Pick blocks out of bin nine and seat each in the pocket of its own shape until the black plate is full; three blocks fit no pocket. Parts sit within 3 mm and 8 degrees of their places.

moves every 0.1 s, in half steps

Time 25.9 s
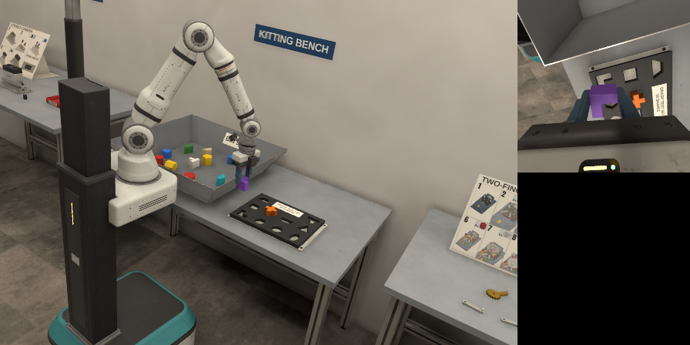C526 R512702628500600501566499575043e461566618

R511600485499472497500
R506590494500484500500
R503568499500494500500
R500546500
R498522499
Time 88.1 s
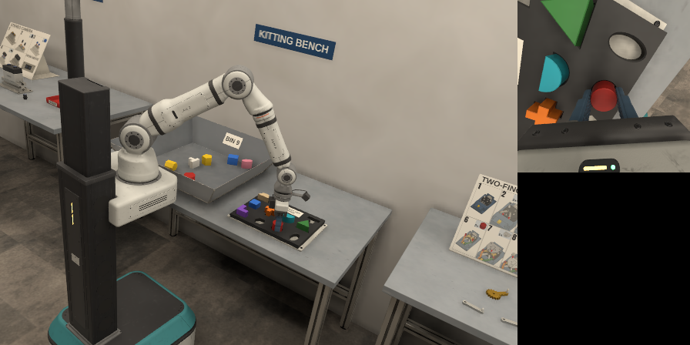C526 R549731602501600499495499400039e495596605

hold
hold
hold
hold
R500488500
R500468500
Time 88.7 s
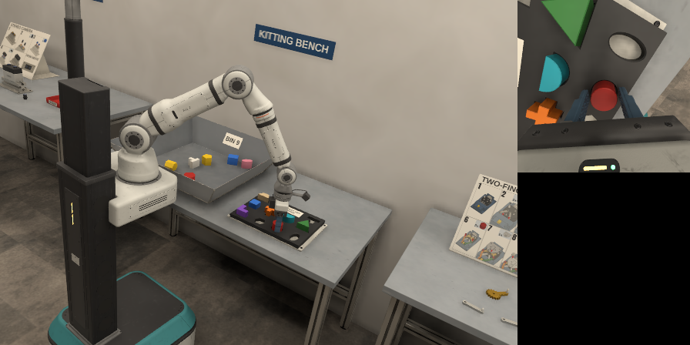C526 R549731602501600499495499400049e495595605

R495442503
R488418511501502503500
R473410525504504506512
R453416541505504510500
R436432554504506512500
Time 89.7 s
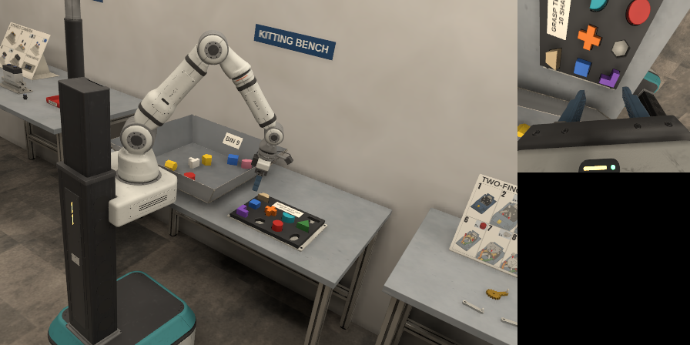C526 R522699627484599507485505401061e470572615

R414488575507508517500
R414490575507508517500
R416492575505508516500
R415494577505508516500
R415496577505508516500
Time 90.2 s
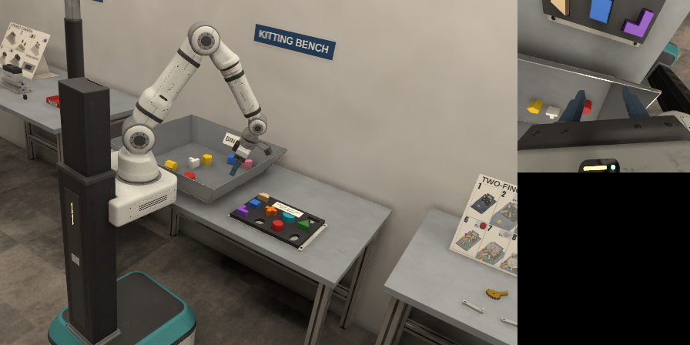C526 R499697647471595514477507403061e462567623

R414498575505508516500
R414500575505508516500
R415502577505508516500
R415502577505508516500
R416504575505506516500
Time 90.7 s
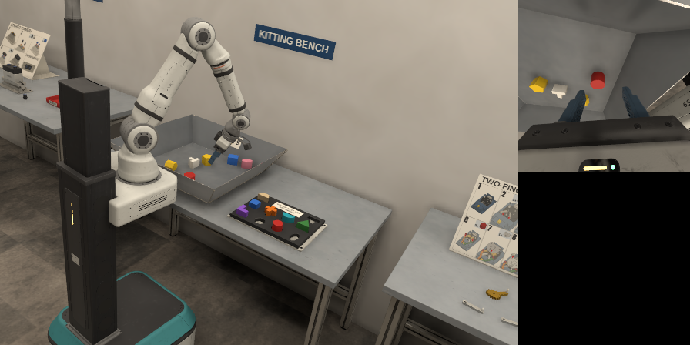C526 R479697666460590519470507405061e456566632

R416504575504506518500
R416506575504508518500
R416508575504508518500
R416510575505508516500
R416514575503508516500
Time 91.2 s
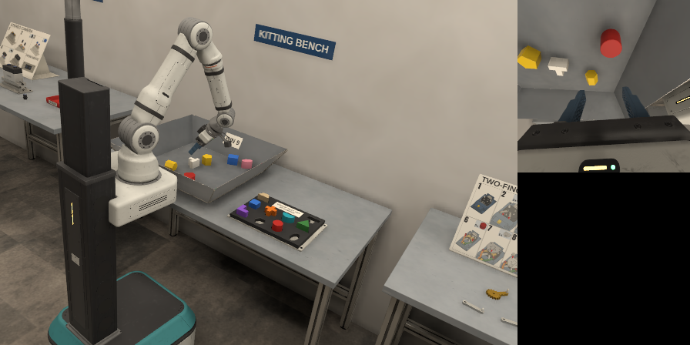C526 R454698689447581526462505408061e453569644

R417518573503506518500
R420524575504506518500
R421532573503506516500
R430544563502506513500
R446556549501504509500
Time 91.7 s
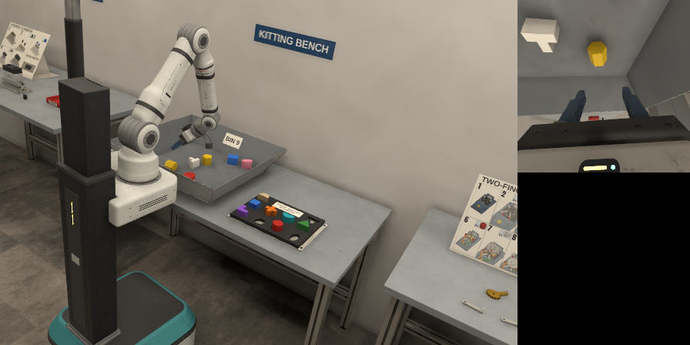C526 R432706708438572530457500410061e450577662

R466558533
R484552516
R497534503
R501516498
hold
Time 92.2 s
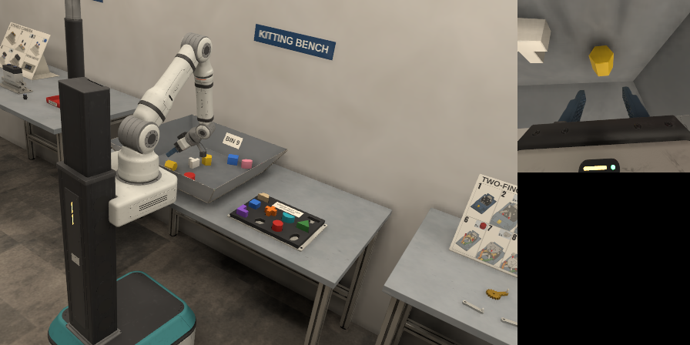C526 R428717712437571531456500410061e452586672

hold
hold
R503514499
R503532499502500501500
R503550499
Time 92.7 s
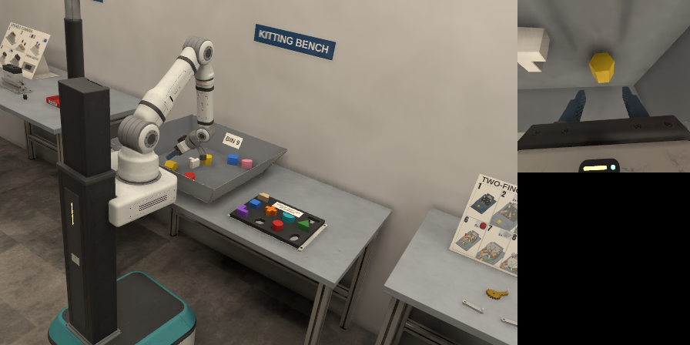C526 R428722712436571531456500410061e453589674

R503556499
R503552499
R501542498
R500530500
R500518500
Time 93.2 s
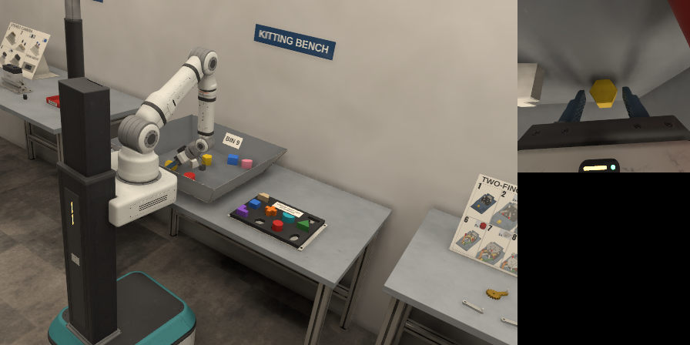C526 R429733712436570531457500410061e458600681

R500508500
hold
R500500500
R500500500500500500460
R500500500500500500460
R500500500500500500460
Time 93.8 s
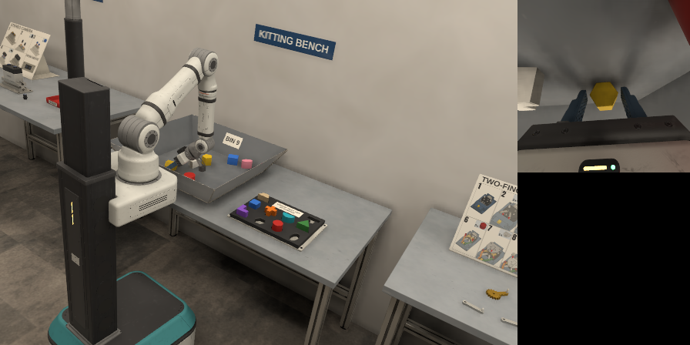C526 R429734712436571531456500410051e458601681

R500500500500500500460
R500498500500500500460
R500498500500500500490
R501500498500500500490
R501500498500500500490
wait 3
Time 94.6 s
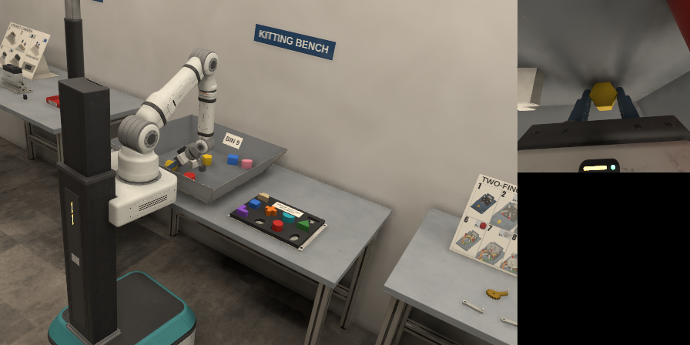C526 R429734712436571531456500410041e458601681

hold
R500478500
R501454498
R513438487496502501500
R528432473491504501500
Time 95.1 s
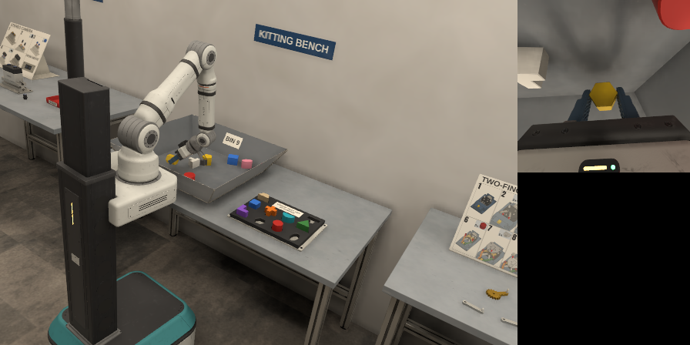C526 R431724710437571530455499411041e457593676

R549438453482508503500
R566448435470514503500
R575456428461518502500
R577460427458520501500
R578464425456520500500
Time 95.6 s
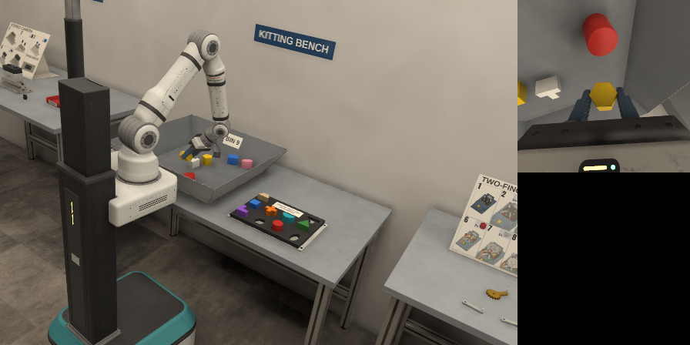C526 R449710692439577518442472423041e460580658

R578466423454522499500
R580466423454522498500
R580466423455522496500
R580466423456522494500
R580468423456524492500
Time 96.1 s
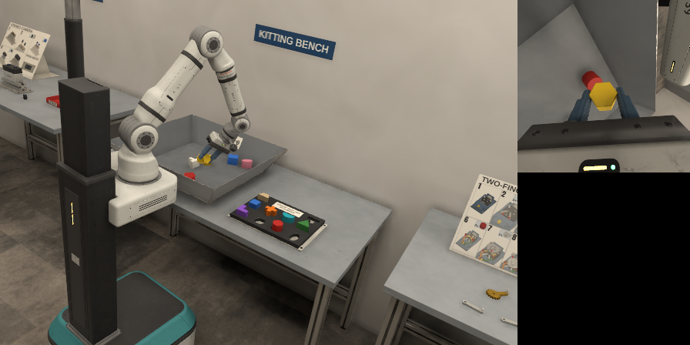C526 R471701671443582498427449454041e463574645

R580468423457524490500
R580470423457524490500
R581470421457524490500
R583472422458522488500
R583476422458522486500
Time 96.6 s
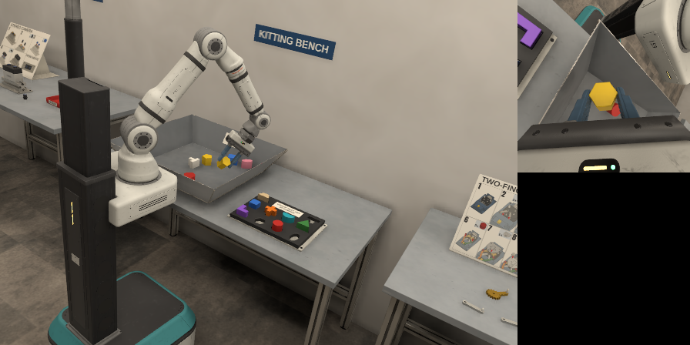C526 R492693650449583478416446494041e467574636

R583482420459524484500
R585488421459524484500
R585494421460522482500
R585504421460522480500
R583516422461522479500
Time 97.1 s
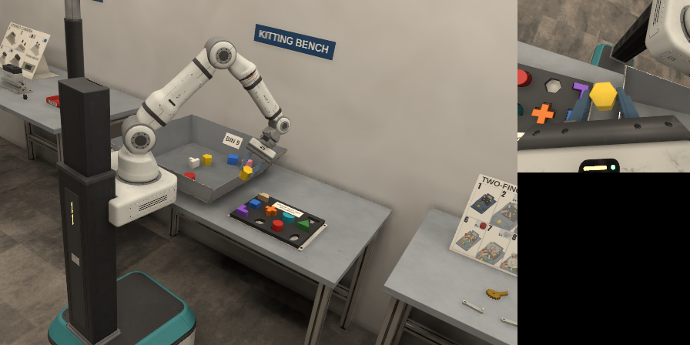C526 R515691628455579459412465531041e477579631

R580534425461522479500
R573552432461520477500
R558574446465518478500
R543592459470516477500
R527598475478510484500
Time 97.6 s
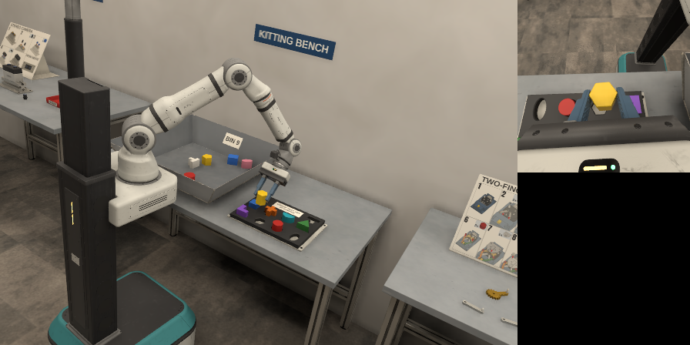C526 R531709612460572443416496553041e492595630

R513592487488506492500
R503572497
R500550500
R499526502501498498500
hold
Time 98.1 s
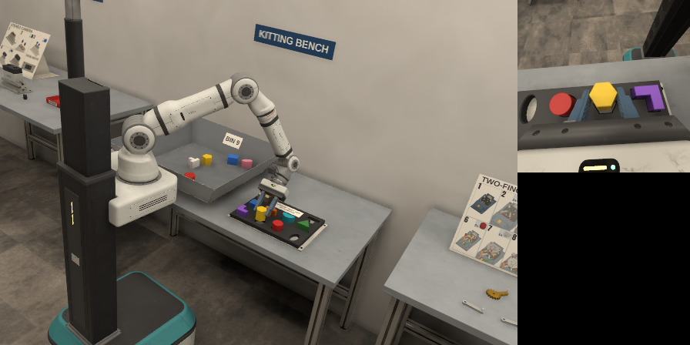C526 R532723611461571441416500555041e500607632

hold
hold
hold
R500504500
R502510501501502498500
R502512501
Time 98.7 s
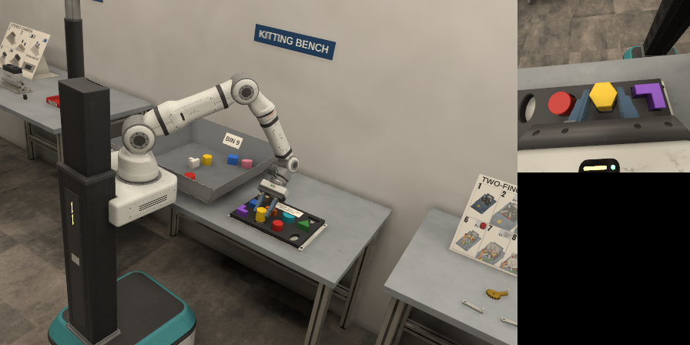C526 R532725612462572442417500555041e500608632

R500510500
R500510500
R500510500
R500510500
R500510500
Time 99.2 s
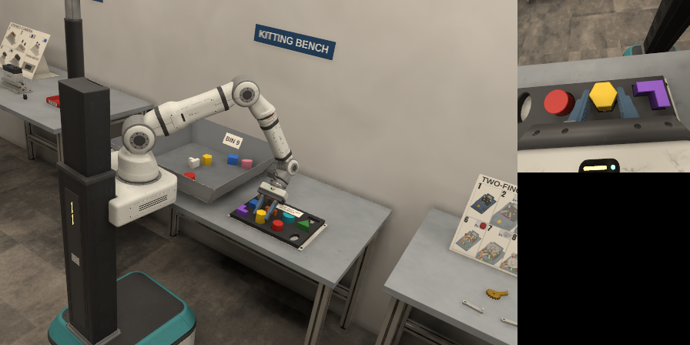C526 R532727612462572442417500555041e501610632

R500510500
R500510500
R500508500
R500506500
hold
hold
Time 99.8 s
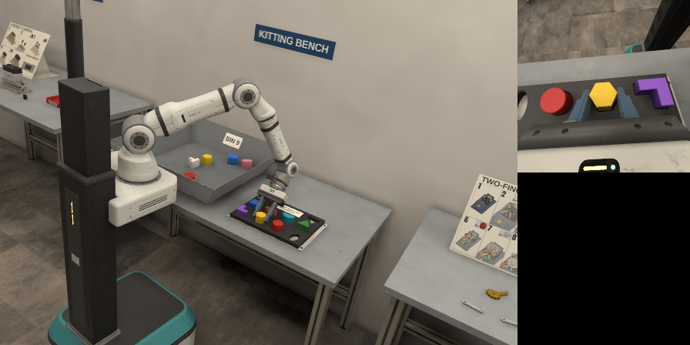C526 R532729612462571441417500555041e502612632

R500502500500500500510
hold
hold
hold
R498494499
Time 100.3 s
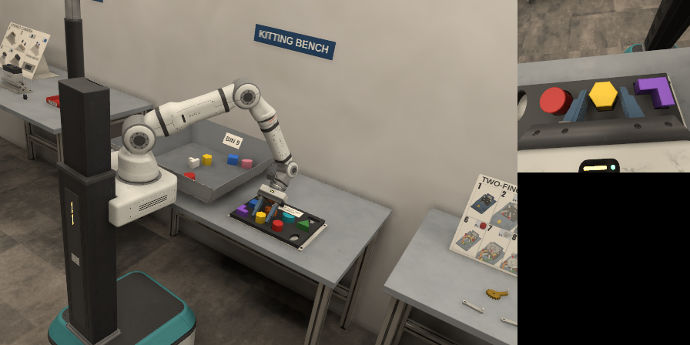C526 R532730612462571441417500555051e502612632

R498478499
R499454502502498501500
R498426506504496501500
R492408510508494503508
R484404524515488505500
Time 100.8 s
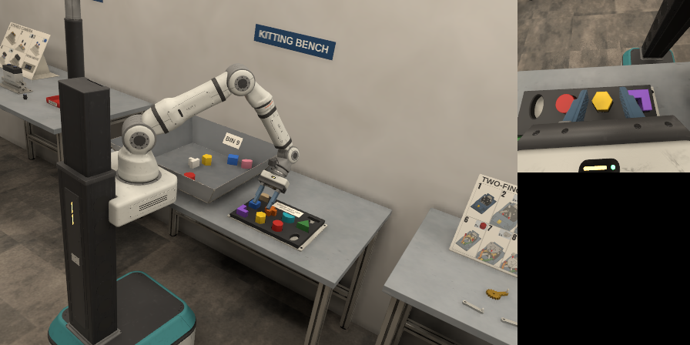C526 R531712613463574443414497552051e496600631

R472412539520480509500
R460426556522476509500
R452444568524476510500
R448460575525474508500
R444472580525474508500
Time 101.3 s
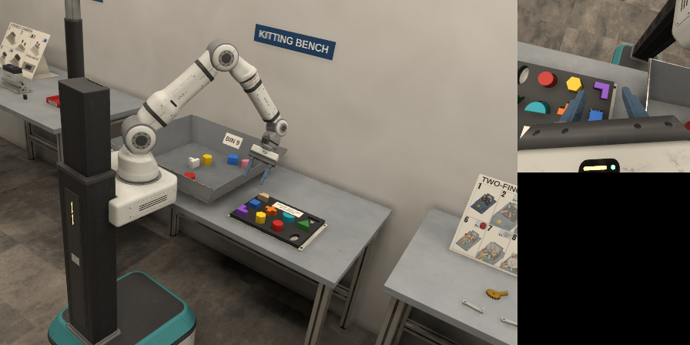C526 R519696631470583453406482527059e478582634

R441482584525474508500
R441492584523474506500
R440500585523472506500
R440504585523472506500
R440508585522472503500
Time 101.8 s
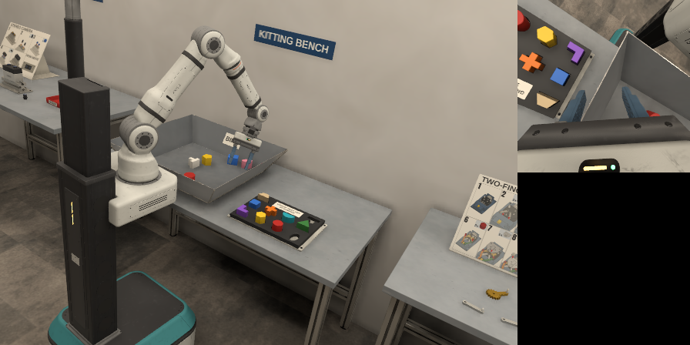C526 R503695654477590464403474497059e465574640

R440512585522472503500
R440516585522470503500
R442518586520470503500
R442520586521470501500
R442520586521470501500
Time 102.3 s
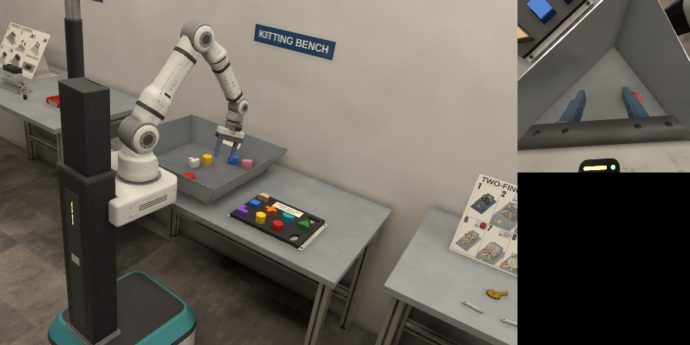C526 R487699678485596476409477465059e455572648

R441520584520470498500
R443520584520470498500
R442522586520468498500
R442522586518468497500
R443524584516468495500
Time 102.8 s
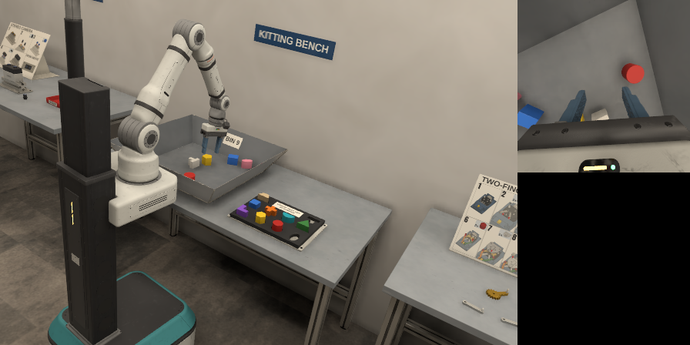C526 R471705701493599488424487437059e446573658

R443526584516468495500
R443528584516470495500
R443532582515472494500
R449538576512480496500
R458542562507488498500
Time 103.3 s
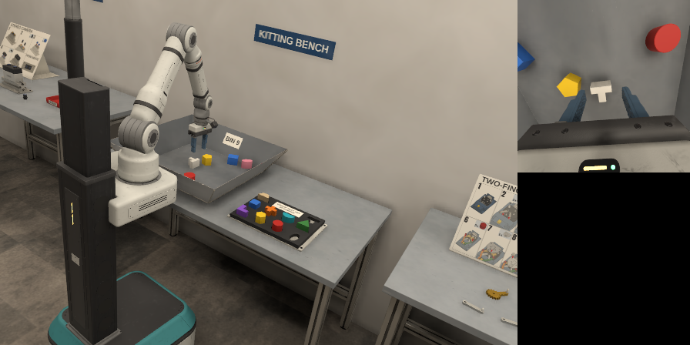C526 R456713722500600499441499419059e438578670

R475542536503494499500
R491536514
R499520502
hold
hold
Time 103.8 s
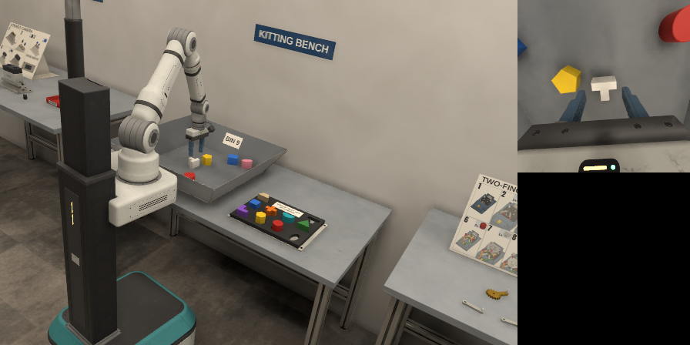C526 R454719725500600500443500418059e437583676

hold
R499510502
R497524501
R497536501
R499540502
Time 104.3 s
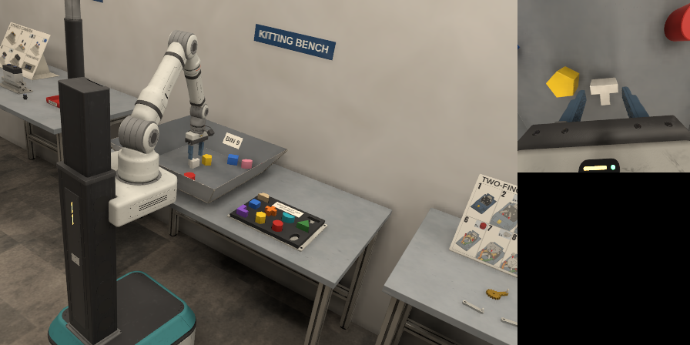C526 R454725725500600500442500418059e438586679

R500536500
R500530500
R501522498
R500514500
hold
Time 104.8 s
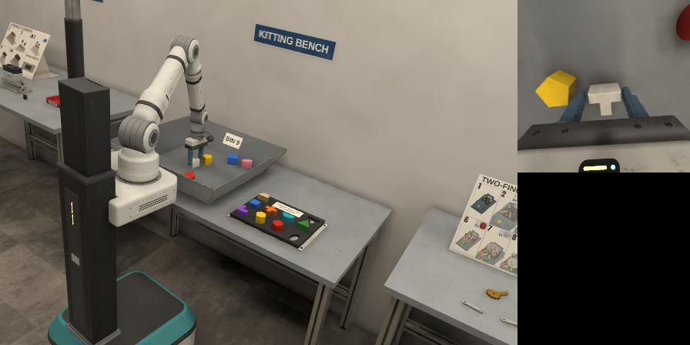C526 R454731725500600500442500418059e439591683

hold
R500500500502500501460
R501500498500500500460
R501500498500500500460
R500498500500500500460
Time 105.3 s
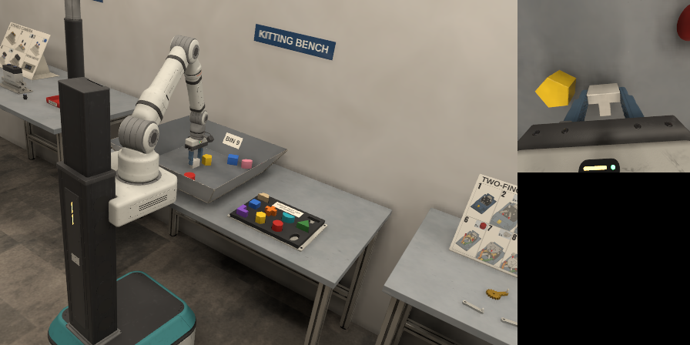C526 R454731725500600500442500418049e439591683

R500500500500500500490
R500500500500500500490
R498500499500500500490
hold
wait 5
R500478500
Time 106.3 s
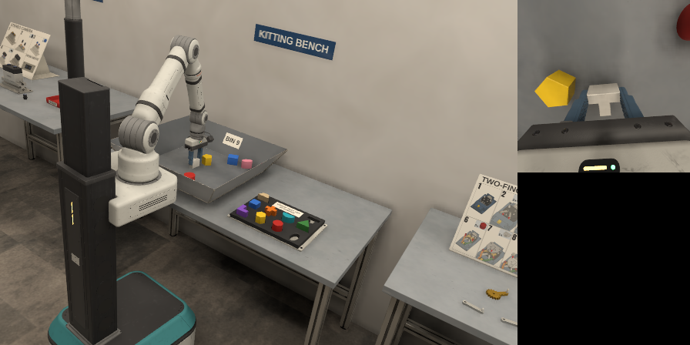C526 R454731725500600500442500418049e439591683

R503454499
R505426497500498500500
R511410493500496500500
R525406481500488500500
R542412468500480500500
